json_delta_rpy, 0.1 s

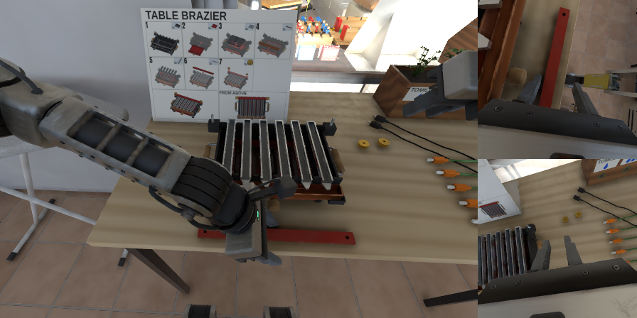R 413 -300 208, 57 -1 -82, -2 -100 0, 28. L 259 -60 16, -1 -53 -85, -100 2 0, 62. Base. Head 1 49. Camera 118 2 411, 66 1 -75, 2 -100 0

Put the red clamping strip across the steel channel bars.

{"left": {"position": {"x": -0.4, "y": 0.1, "z": 0.7}, "grip": 0.20}}
